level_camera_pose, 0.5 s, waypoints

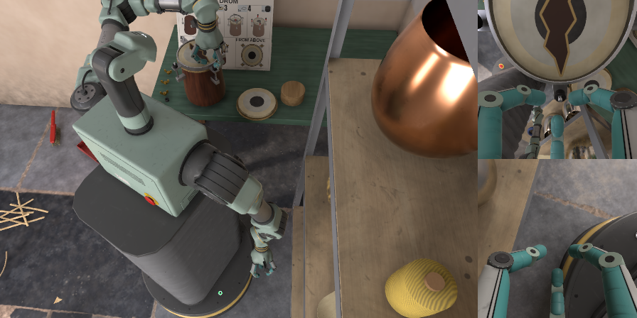R 36 1506 352, 1 91 -42, -94 15 30, 36, tips 0 -26 146, 22 13 147, -22 13 147. L -134 831 936, -1 100 0, 39 0 92, 34, tips 0 25 133, 22 -13 133, -22 -12 132. Base. Camera 1839, -4 85 53, 100 4 0
R509877338501591458406515530036t500500500i500500500m500500500 L466708484499600500539500592034t500500500i500500500m500500500 B500500500

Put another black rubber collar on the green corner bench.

R509877338502591458406515530036t500500501i501500500 L468711484500600500539500592034t500501499
